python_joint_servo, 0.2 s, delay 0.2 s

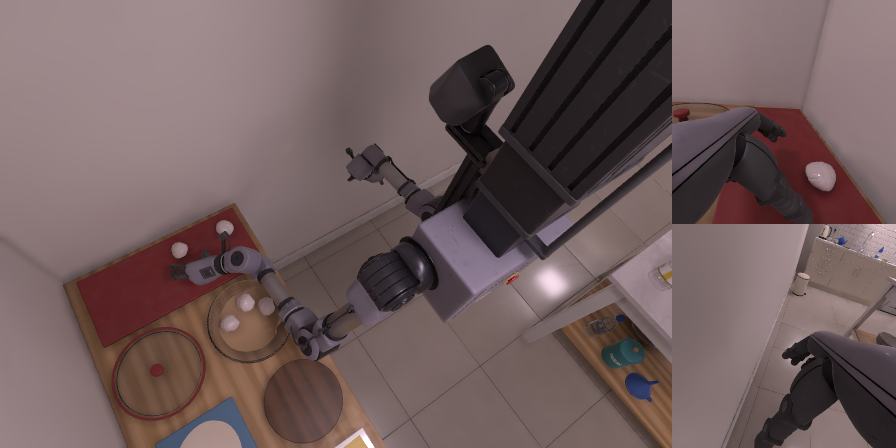R joints 23 -11 65 136 82 -67, 562 -171 825, 31 6 -95, -14 -98 -11, 96, tips 15 -12 123, 26 105 124, 5 106 125, -16 106 122, -40 102 103. L joints 0 23 82 -35 -54 130, 512 548 941, 69 15 -71, 11 -99 -10, 96, tips 15 11 124, 26 -102 126, 5 -105 126, -11 -40 66, -27 -38 59. Torso joints 567. Base. Camera -132 549 2242, 35 -32 -88, -54 -84 8
right.servo_j([0.400, -0.188, 1.135, 2.375, 1.423, -1.178])
right.gripper.move(0.096)
right.move_thumb(0.015, -0.012, 0.123)
right.move_index(0.026, 0.105, 0.124)
right.move_middle(0.005, 0.106, 0.125)
right.move_ring(-0.016, 0.106, 0.122)
right.move_little(-0.040, 0.102, 0.103)
left.servo_j([0.001, 0.394, 1.434, -0.607, -0.950, 2.277])
left.gripper.move(0.096)
left.move_thumb(0.015, 0.011, 0.124)
left.move_index(0.026, -0.102, 0.126)
left.move_middle(0.005, -0.105, 0.126)
left.move_ring(-0.011, -0.040, 0.066)
left.move_little(-0.027, -0.038, 0.059)
torso.move(0.567)
base.move(0.000, 0.000, 0.000)

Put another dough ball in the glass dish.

right.servo_j([0.400, -0.188, 1.136, 2.376, 1.424, -1.179])
left.servo_j([0.120, 0.364, 1.290, -0.644, -0.890, 2.271])
left.move_index(0.026, -0.104, 0.125)
left.move_middle(0.005, -0.105, 0.125)
left.move_ring(-0.011, -0.040, 0.065)
